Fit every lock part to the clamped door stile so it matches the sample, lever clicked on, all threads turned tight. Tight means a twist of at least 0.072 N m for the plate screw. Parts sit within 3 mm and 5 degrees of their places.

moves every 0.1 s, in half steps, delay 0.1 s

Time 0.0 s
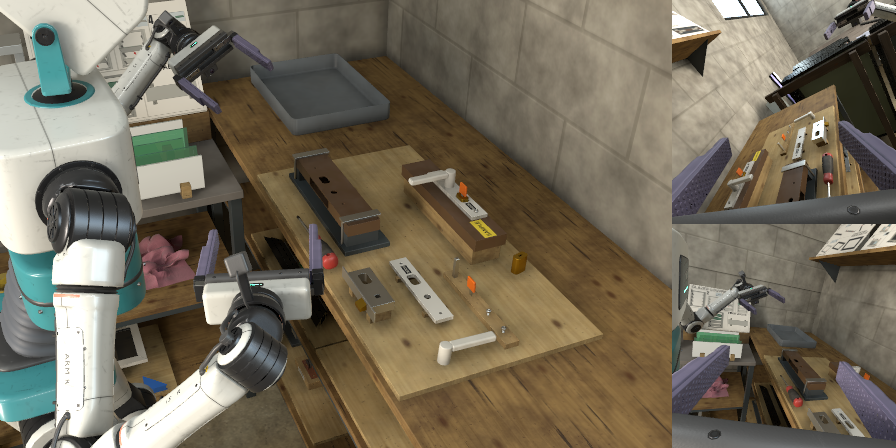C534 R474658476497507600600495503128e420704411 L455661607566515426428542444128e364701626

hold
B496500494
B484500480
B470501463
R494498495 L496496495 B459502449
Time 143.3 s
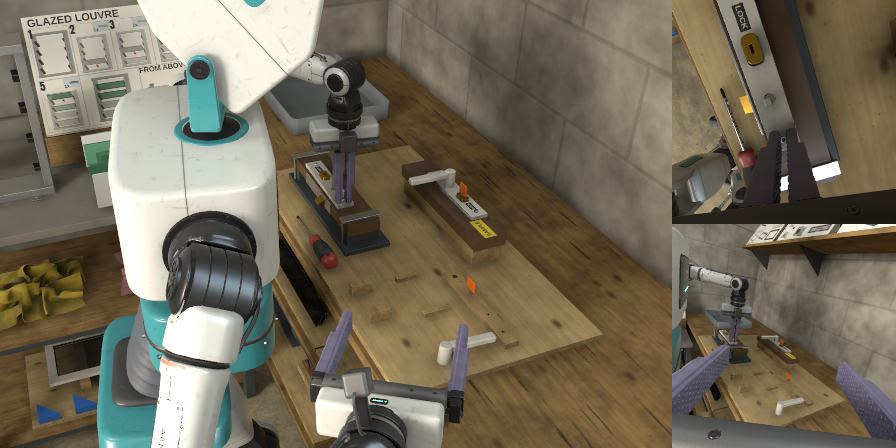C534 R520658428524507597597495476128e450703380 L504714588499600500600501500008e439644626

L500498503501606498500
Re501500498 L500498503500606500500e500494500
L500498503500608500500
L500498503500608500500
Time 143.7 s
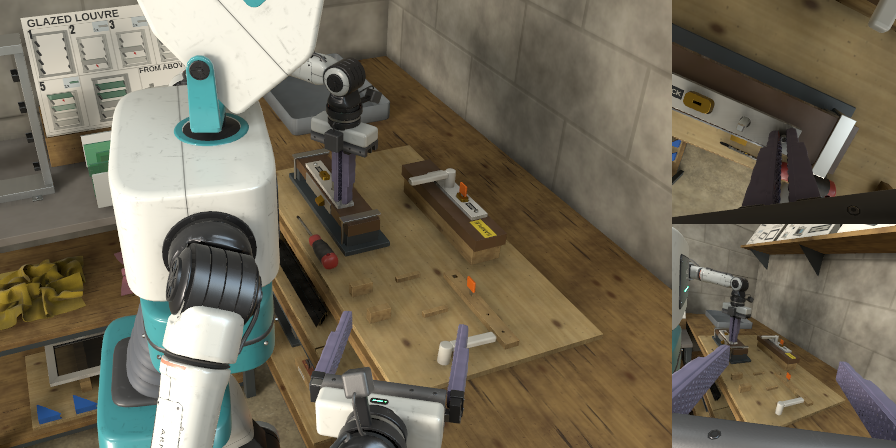C534 R520658428524507597597495476128e450703380 L504714588500600500568500426008e439644626

L500498503503608500500
L502498501503606500500
L502498501500606500500
L502498501500600500510
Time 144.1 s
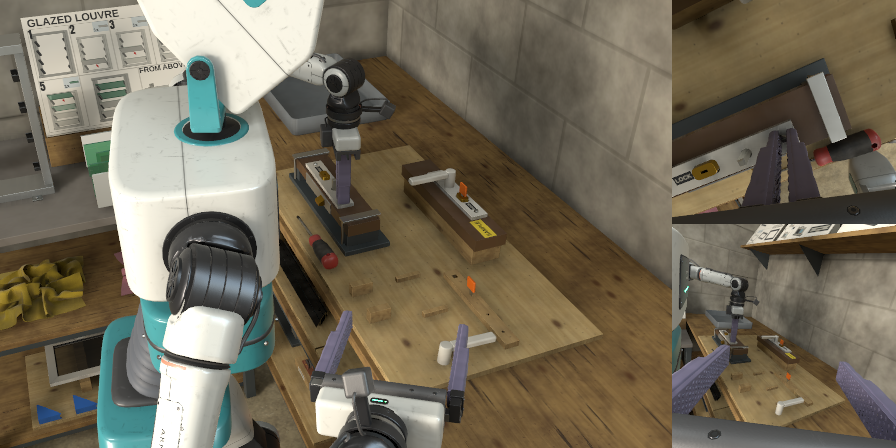C534 R520658428524507597597495476128e450703380 L504714588500600501492501400008e439644626

L502498501500562500507
L502498501500522500500
hold
hold
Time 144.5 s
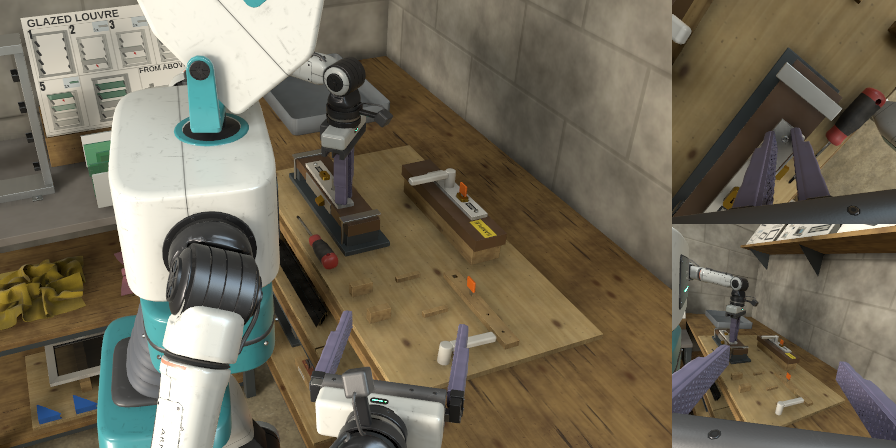C534 R520658428524507597597495476128e450703380 L504714588500600501464501407015e439644626

hold
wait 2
L500500500500456500500
L500500500500412500500
L500500500500400500500e500494500
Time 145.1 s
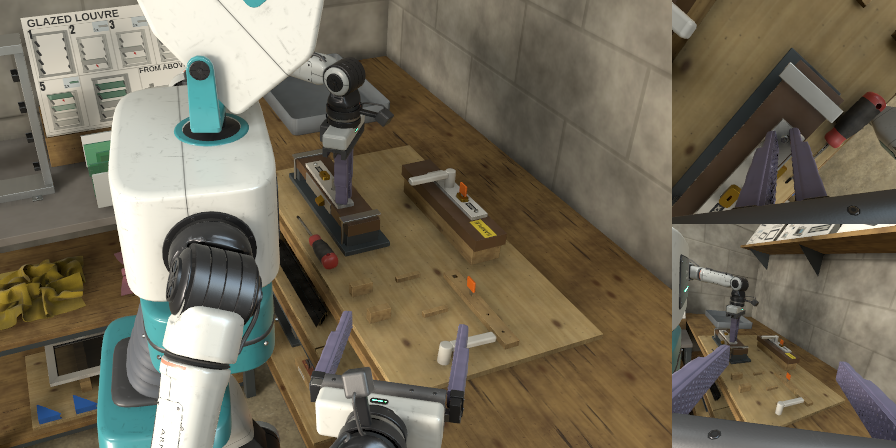C534 R520658428524507597597495476128e450703380 L504714588500600501487501401015e439645626

Re502502501 L500500500500400500500
L500500500501400498500
Re502502497 L500500500501400498500e500496500
L500500500500400500500
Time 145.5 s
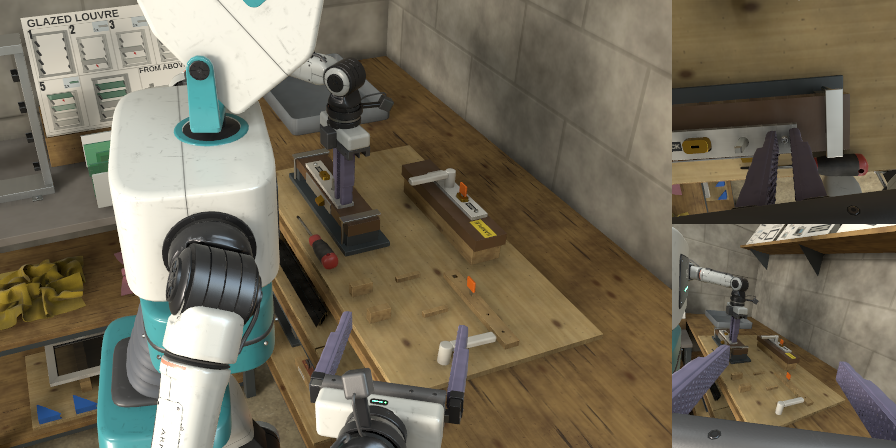C534 R520658428524507597597495476128e451703380 L504714588500600501568501426015e439644626

L500500500498398499500
L500500500500398500500
L500500500500400500500
L500500500500400500500
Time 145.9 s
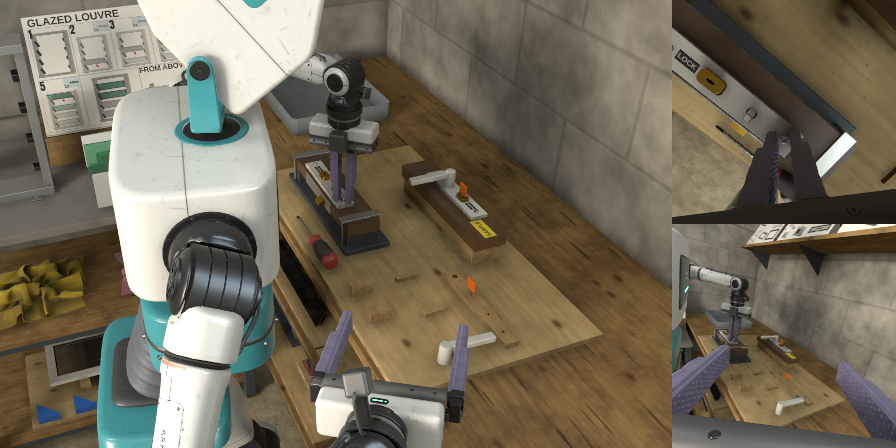C534 R520658428524507597597495476128e451703380 L504714588500600501600500495015e439644626

L500500500501400498500
L500500500501400498500
L500500500500398500500
L500500500498398499500
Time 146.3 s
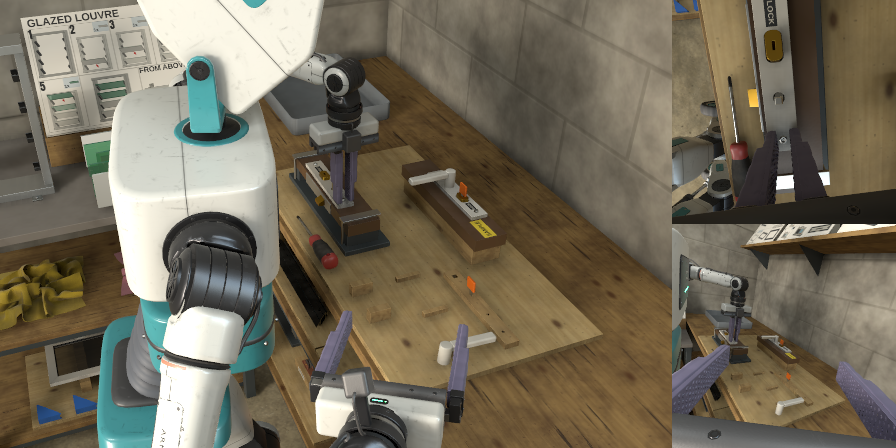C534 R520658428524507597597495476128e451703380 L504714588500600501575499567015e439644626

L500500500498400499500
L500500500500400500500e500494500
L500500500500400500500
L500500500500400500500
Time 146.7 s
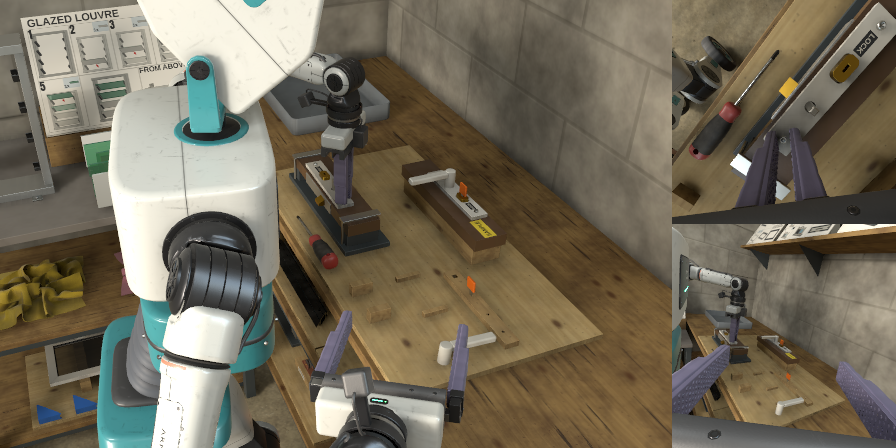C534 R520658428524507597597495476128e450703380 L504714588500600501516499599015e439644626

L500500500500398500500
L500500500500398500500
L500500500500400500500
L500500500501400498500
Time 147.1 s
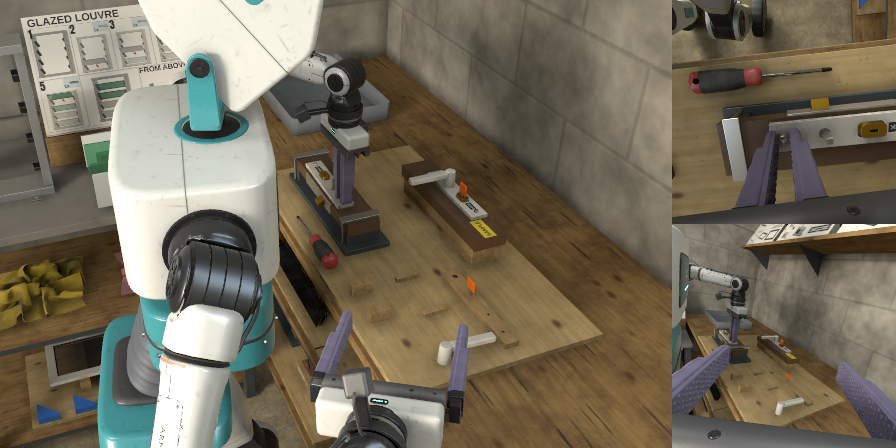C534 R520658428524507597597495476128e450703380 L504714588499600501442499582015e439644626

L500500500501400498500
L500500500498400499500
L500500500498406499500
L500500500500442500500
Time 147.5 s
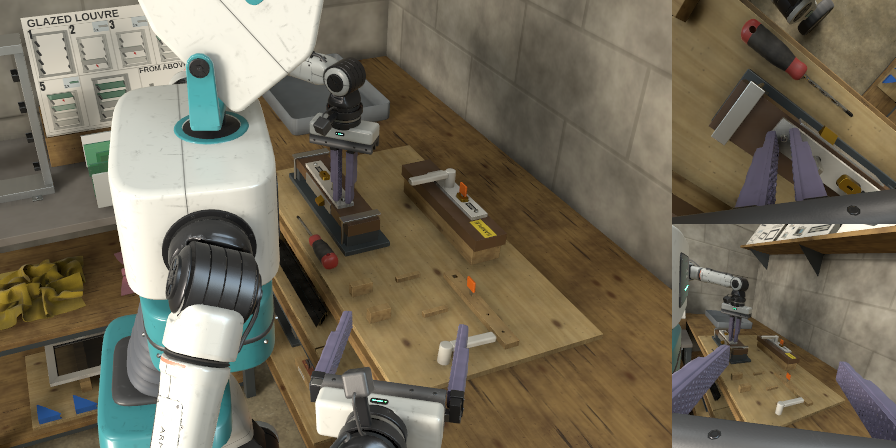C534 R520658428524507597597495476128e450703380 L504714588500600501401500510015e439645626

L500500500500480500500
hold
L500500500500500500485
hold
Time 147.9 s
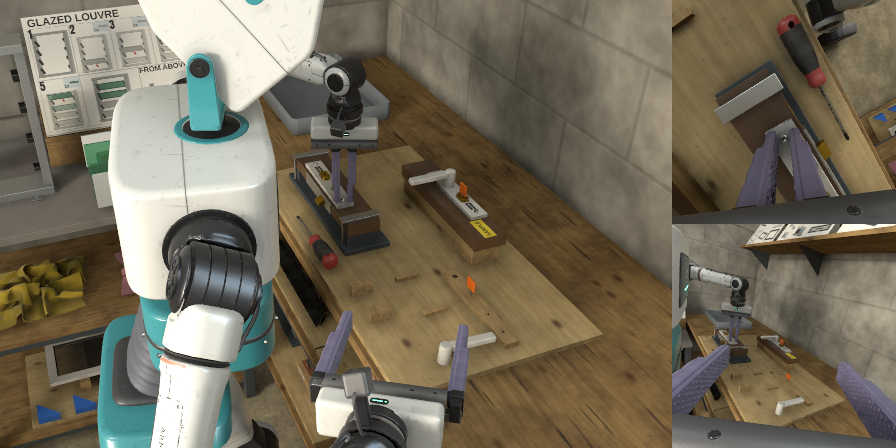C534 R520658428524507597597495476128e450703380 L504714588500600501400500501015e439645626

hold
hold
hold
hold
L500500500500508500500
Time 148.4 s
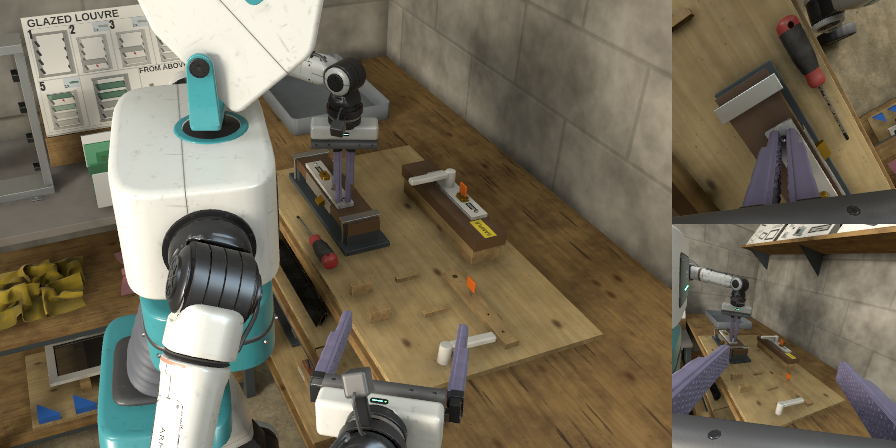C534 R520658428524507597597495476128e450703380 L504714588500600501400500502007e439645626

Re501500498 L500500500500544500500e498492499
L500500500500582500500
L500500500500598500500
L500500500500602500500
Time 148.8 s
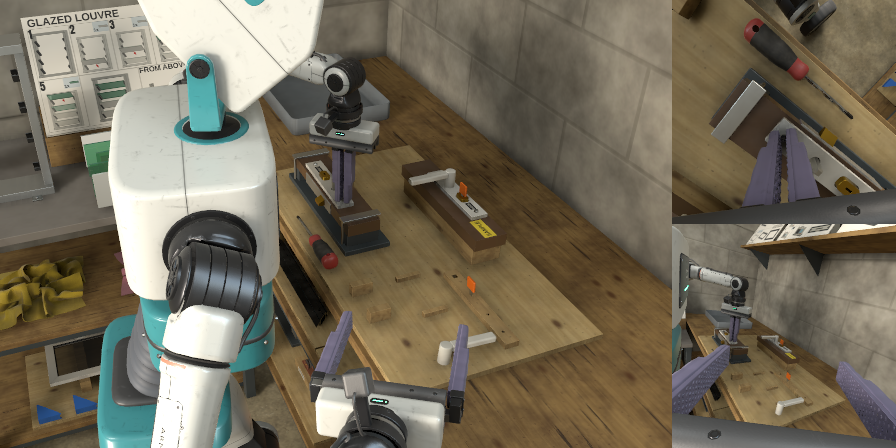C534 R520658428524507597597495476128e450703380 L504714588500600501414500551007e439644626

L500500500500602500500
L500500500502602501500
L500500500502602501500
L499500502502602501500
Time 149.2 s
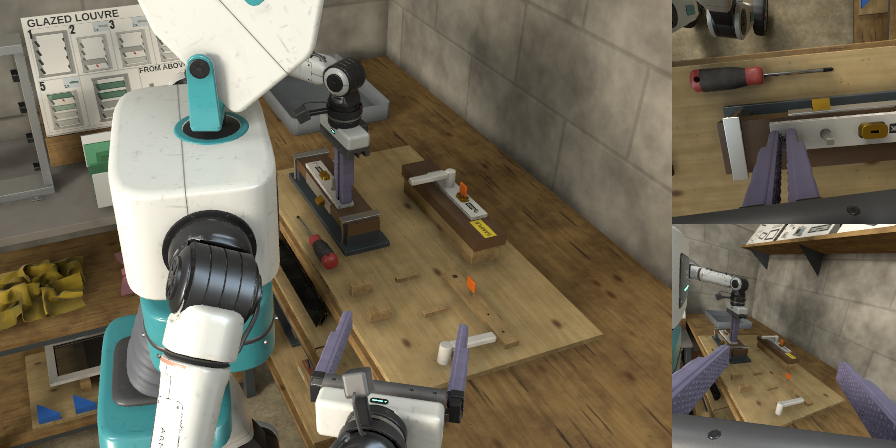C534 R520658428524507597597495476128e450703380 L504714588500600501486499599007e439644626

L499500502499602502500
L499500502500602503500
L499500502502602501500
L499500502502602501500
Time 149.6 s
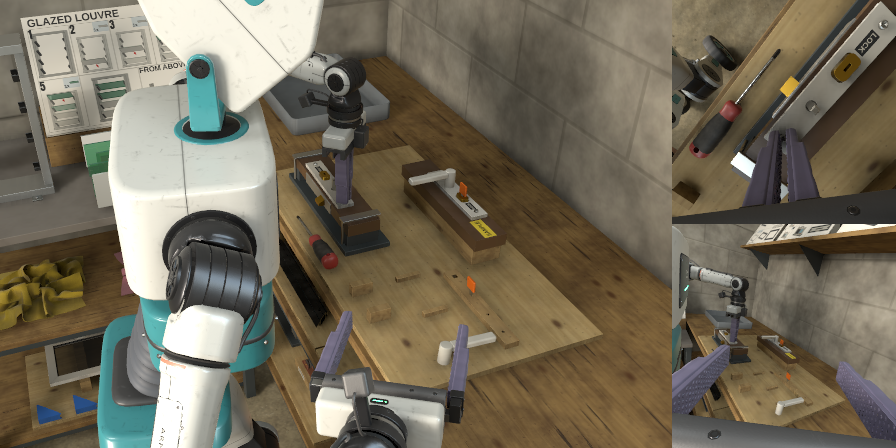C534 R520658428524507597597495476128e450703380 L504714588500600500552500585007e439645626

Re501500498 L499500502500602500500e498492499
L500500503500602500500
L500500503500602500500
L500500503503596500510
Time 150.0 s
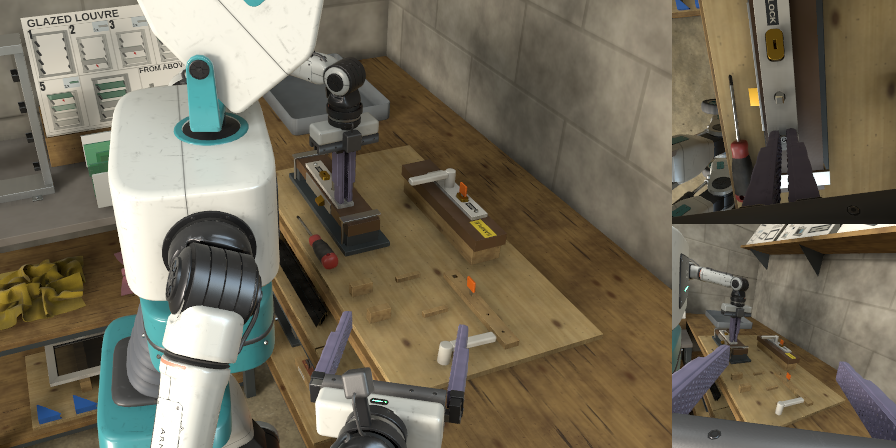C534 R520658428524507597597495476128e450703380 L504714588500600500597500524008e439644626

L502500501501560498507
L500500500500520500500
hold
hold
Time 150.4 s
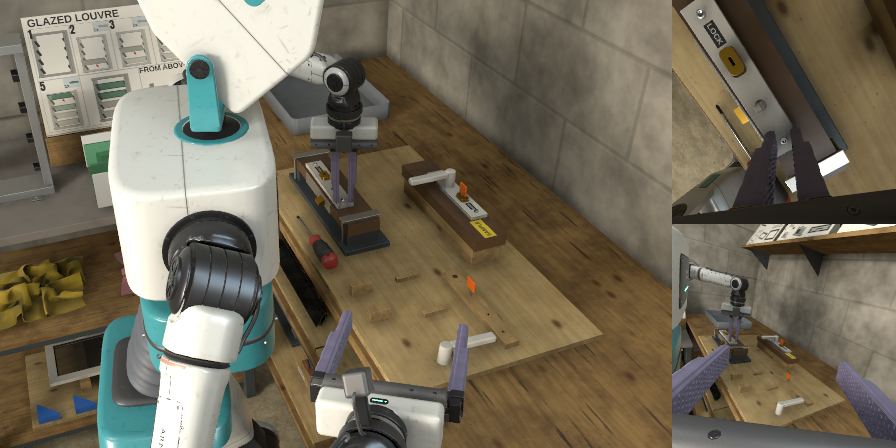C534 R520658428524507597597495476128e450703380 L504714588500600501600500498018e439644626

hold
hold
hold
L501488498
L501474498
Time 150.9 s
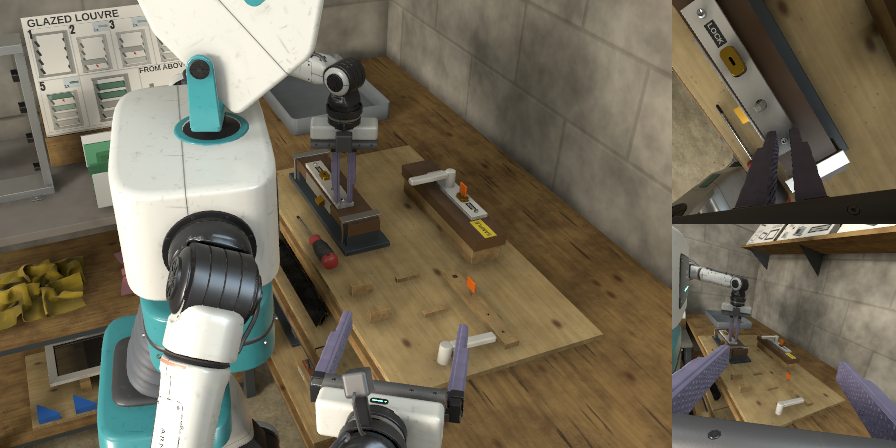C534 R520658428524507597597495476128e450703380 L504712588500600501600500498015e439644626

L500460500
L500450500
L500444500
L500442500
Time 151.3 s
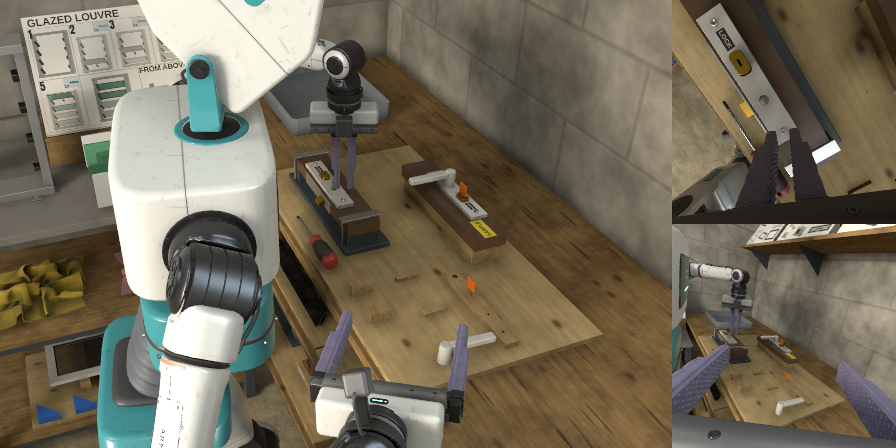C534 R520658428524507597597495476128e450703380 L504701588500600501600500498015e439642626

L498450499
L500462500
L500480500
hold
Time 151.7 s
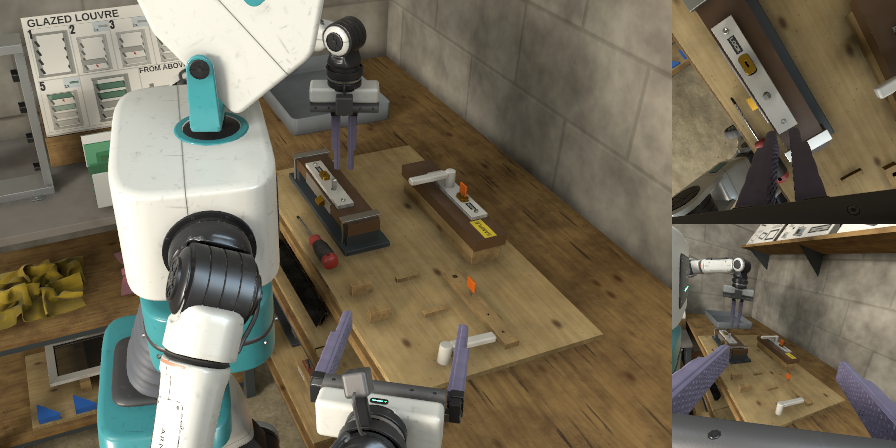C534 R520658428524507597597495476128e450703380 L504694588500600501600500498015e441641626

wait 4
L500502500
hold
hold
hold
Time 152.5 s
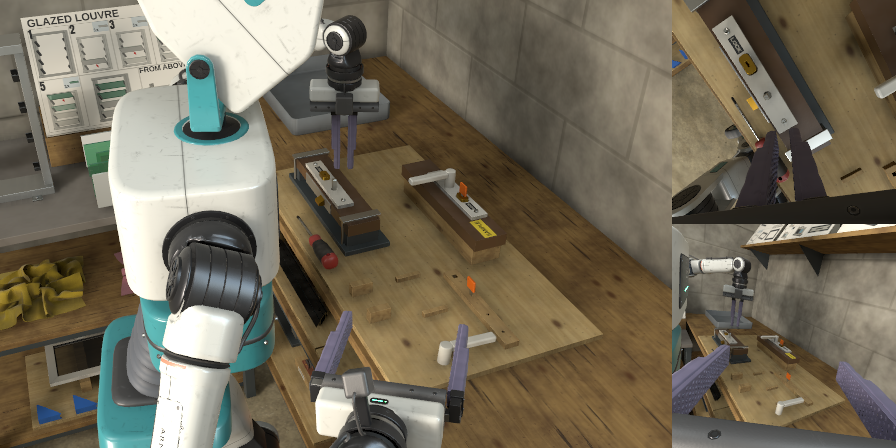C534 R520658428524507597597495476128e450703380 L504694588500600501600500498015e441641626

B497500500
B487500500
B473500500
B460500499
B451500499
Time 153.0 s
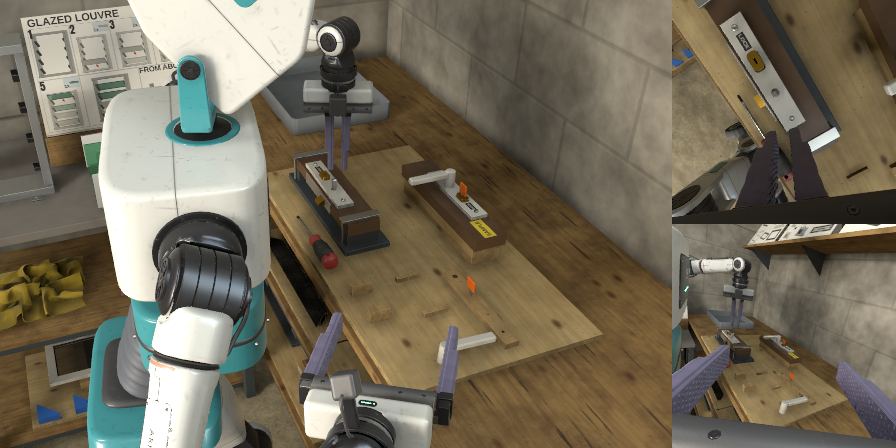C534 R510658426524507597597495476128e440703378 L493694586500600501600500498015e430641624

B445500499
B441500499
B442500499
B446500500
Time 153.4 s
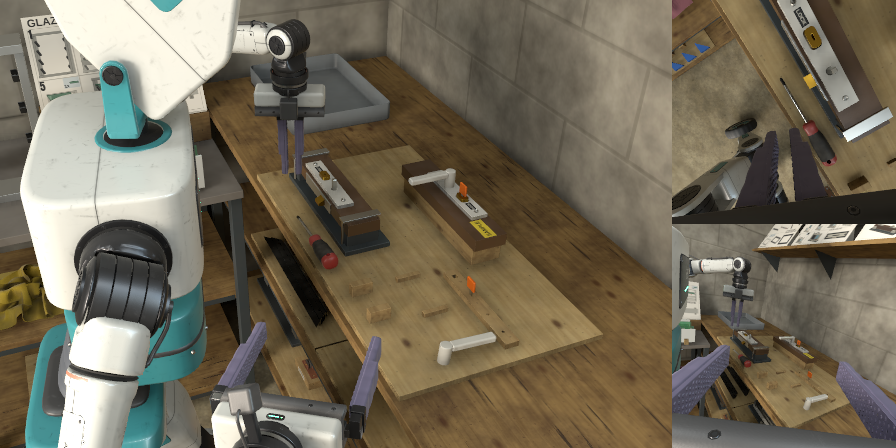C534 R487658421524507597597495476128e414703373 L471694582500600501600500498015e406641619

B453500500
B463500499
B476500499
B490500500
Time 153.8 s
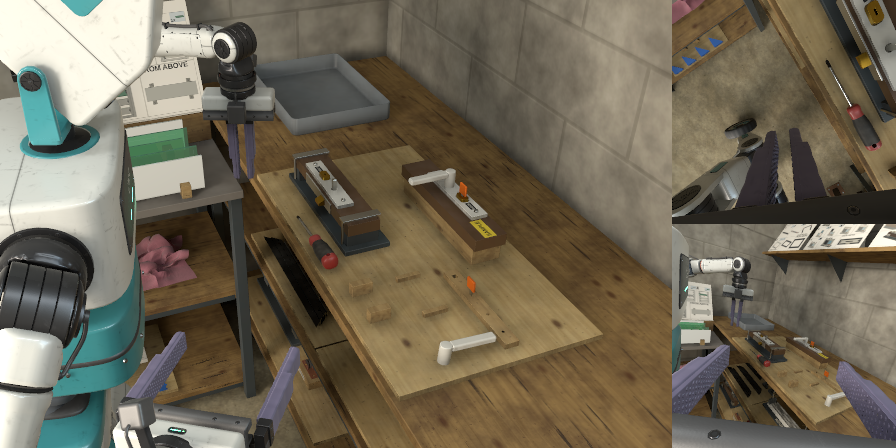C534 R466658417525507597597495476128e397703370 L451694578500600501600500497015e389641616

hold
L504502501
hold
hold
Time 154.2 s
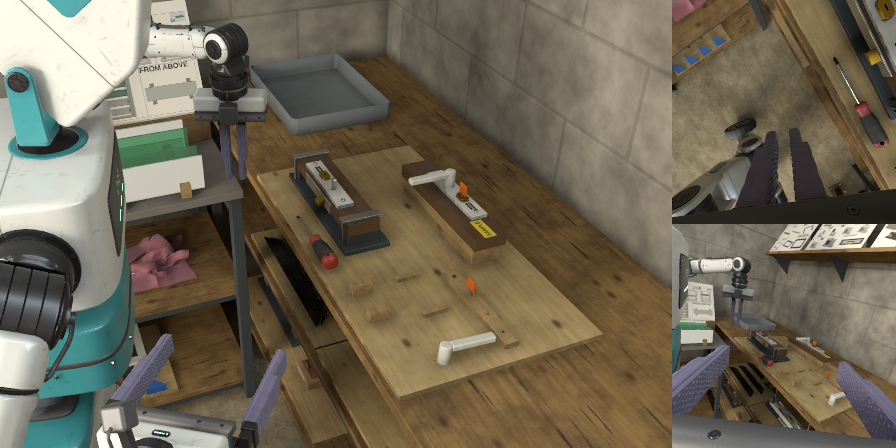C534 R467658417525507597597495476128e397703370 L452694578500600501600500497015e389641616

hold
hold
L515502481500500500525
L530504460501502498500
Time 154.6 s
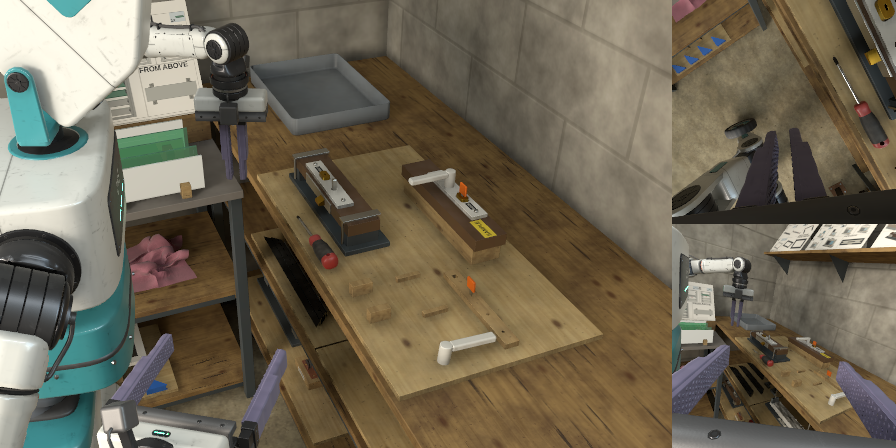C534 R467658417525507597597495476128e397703370 L454694575500600501600500497016e391640616

L548508443505508496500
L559510432512516491500
L560512428516522489500
L562512429518526486500e601478463
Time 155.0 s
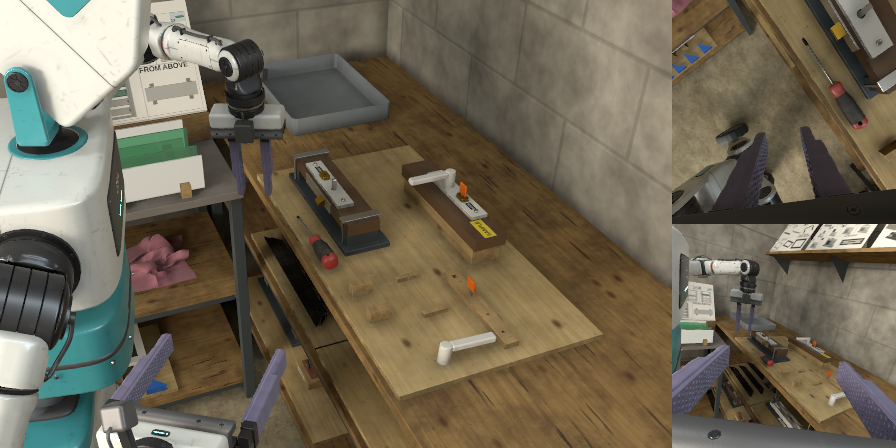C534 R467658417525507597597495476128e397703370 L465696562505599509599496486040e411637612

L562512432519528485500e597478455
L562512432519528485500e594486449
L560512430518528486500e589490442
L560512430518528486500e582488434
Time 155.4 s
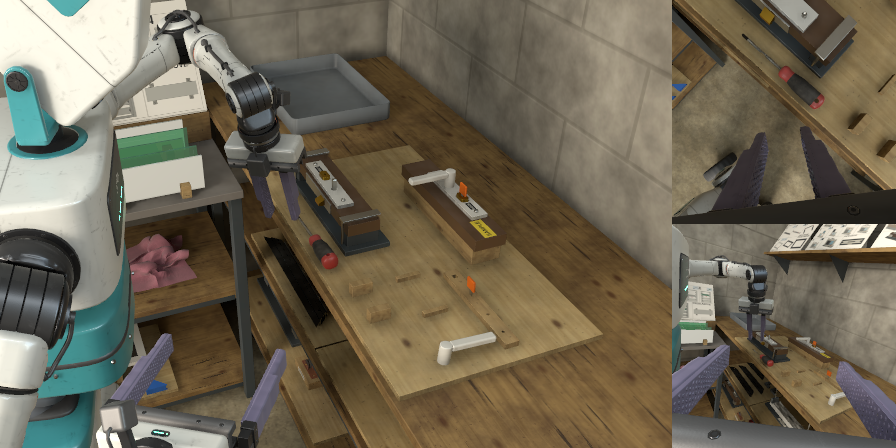C534 R467658417525507597597495476128e397703370 L481700545521595523592489461040e433633600

L560514430518528486500
L562512432518528483500
L562514432518528483500
L562514432518528486500
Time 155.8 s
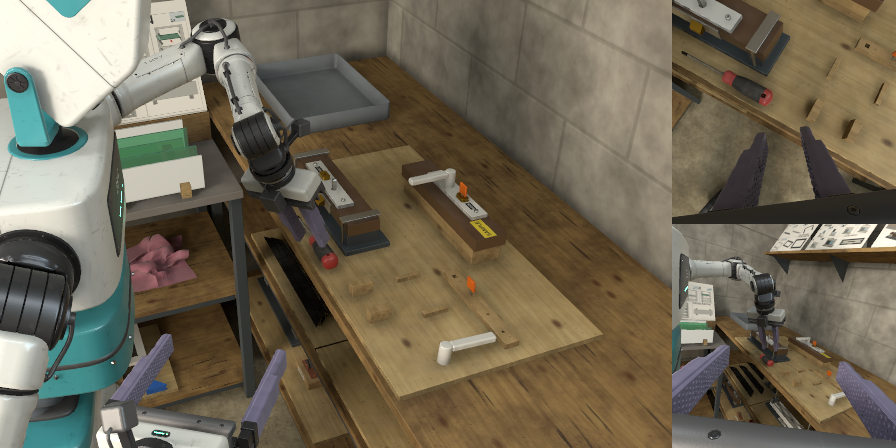C534 R467658417525507597597495476128e397703370 L495703529537588530580487441040e450632583

L560514430518528486500
L562514429519528485500
L563514430519530485500
L563514430519530485500e528502421
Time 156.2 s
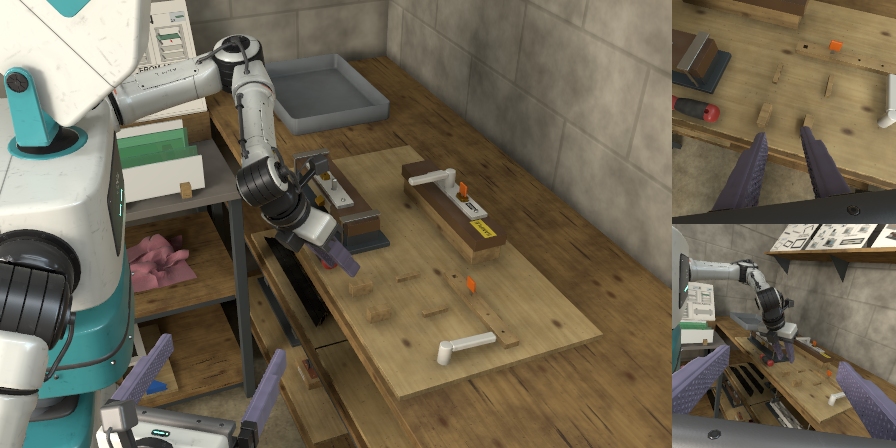C534 R467658417525507597597495476128e397703370 L507706516550580533566490425040e460633565

L562516432518528486500
L563518430518528486500
L563520430519528485500
L564522433518528486500
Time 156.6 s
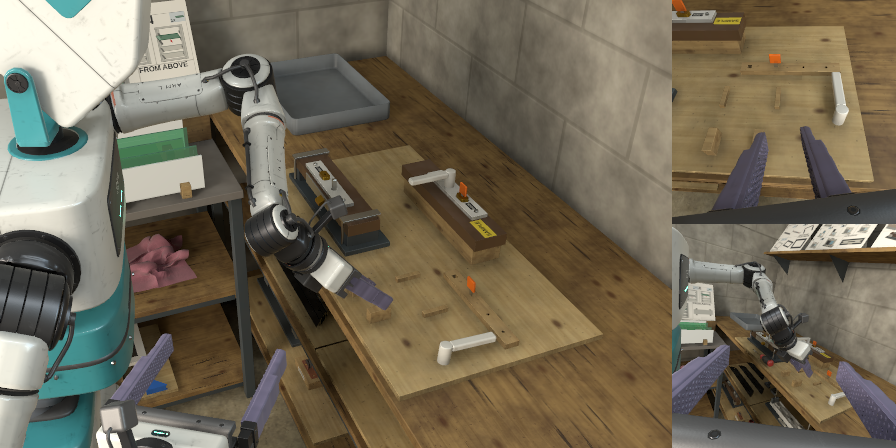C534 R467658417525507597597495476128e397703370 L521710500565568532547496412040e464636547

L564526436513520490500
L559532442505512494500
L546534459
L530530480
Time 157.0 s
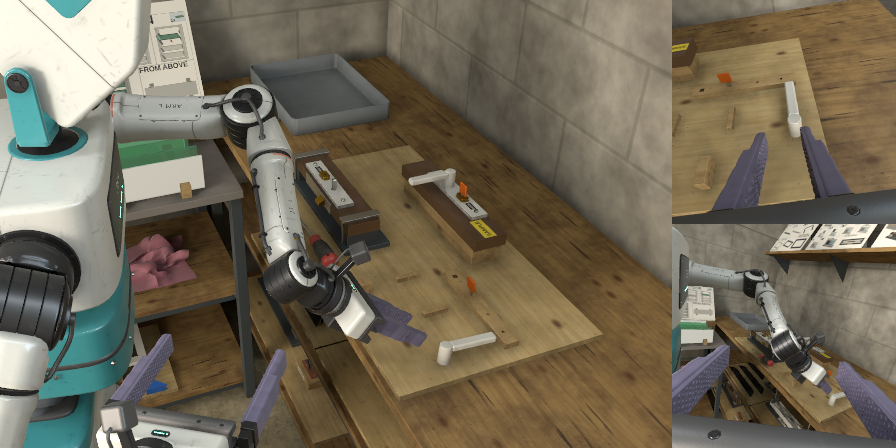C534 R467658417525507597597495476128e397703370 L534716487572563530538500407040e465643533

L516516495500500500500
L504506501
hold
hold
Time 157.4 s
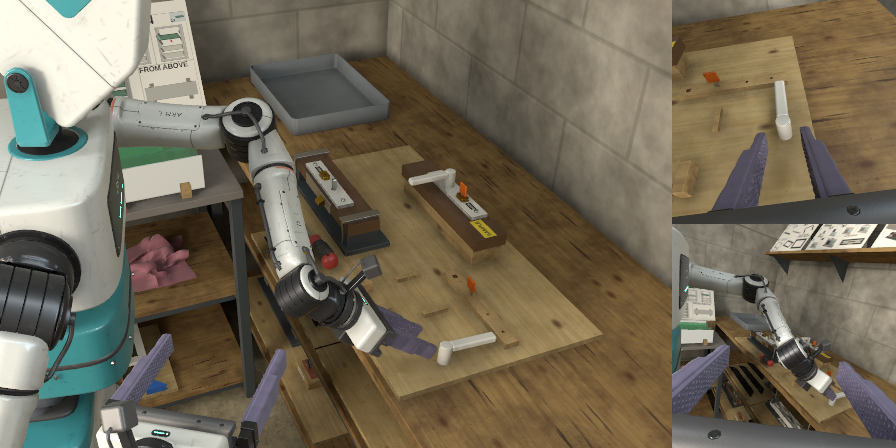C534 R467658417525507597597495476128e397703370 L536719486572563530538500407040e465645531

L502500501
hold
L506504502
L514512505
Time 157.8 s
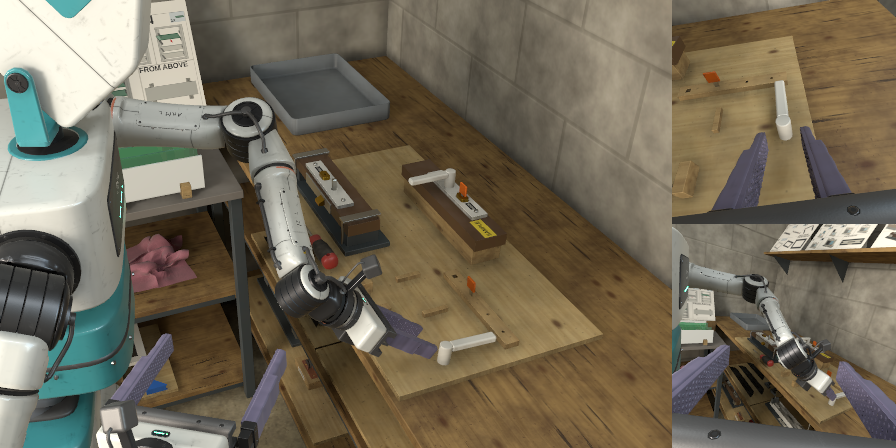C534 R467658417525507597597495476128e397703370 L537719487572563530538500407040e465646531

L523520510
L530526513
L532526514
L530524510
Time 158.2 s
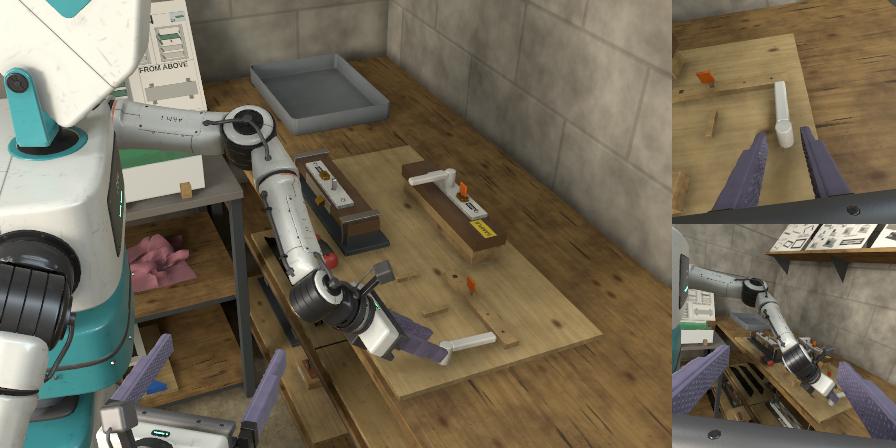C534 R467658417525507597597495476128e397703370 L543725490572563530538500408040e465650531

L524522508e498510493
L517516508
L512508504
L506504502e499512504
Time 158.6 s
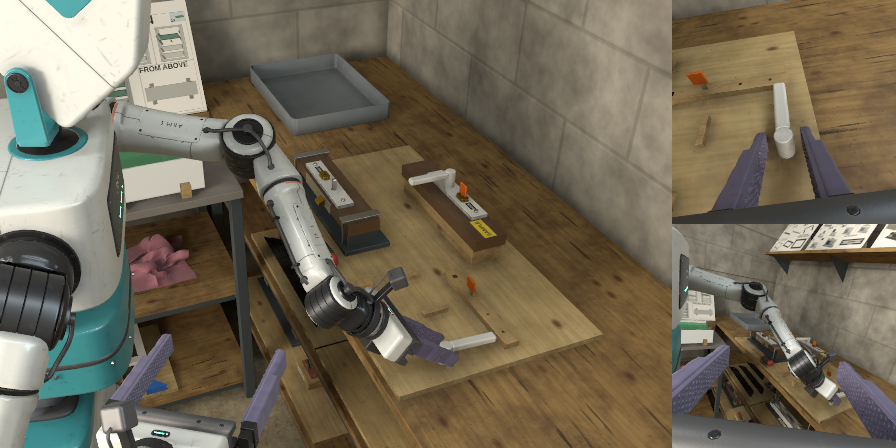C534 R467658417525507597597495476128e397703370 L547728491572563530538500407040e465652529

L502502501
hold
hold
L500500500500502500460
hold
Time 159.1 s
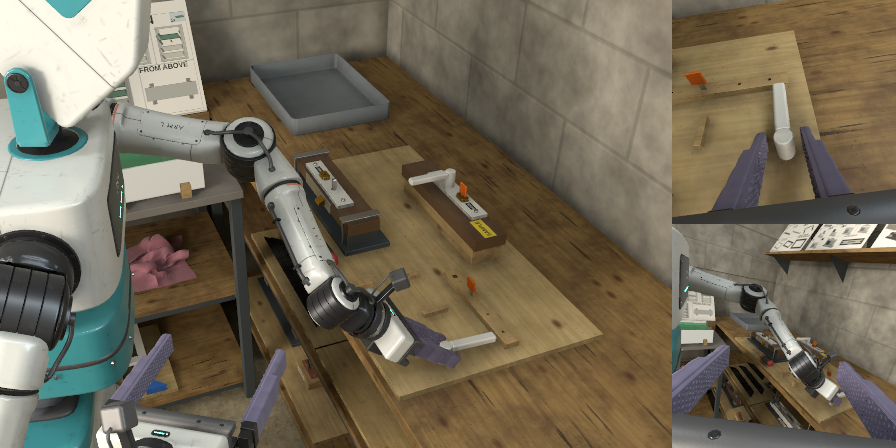C534 R467658417525507597597495476128e397703370 L547728491572563529538500407040e465653530

hold
hold
hold
hold
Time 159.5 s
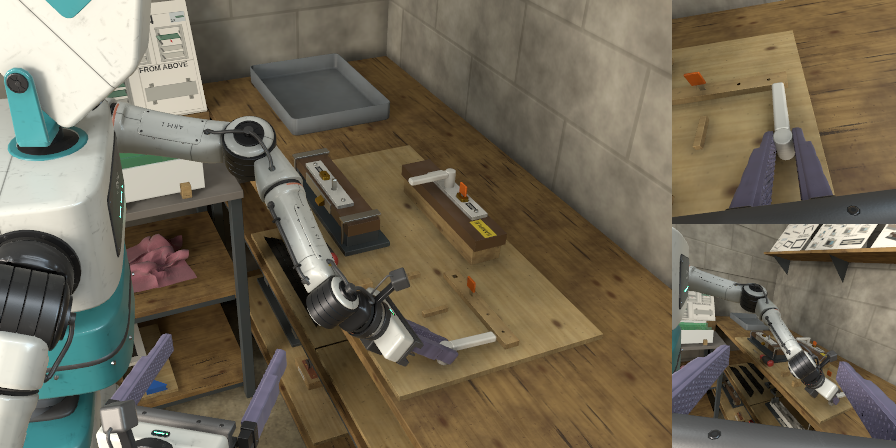C534 R467658417525507597597495476128e397703370 L547728491572563529537500407021e465653531

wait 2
L502490501
L503478500
L504458501
L502452507
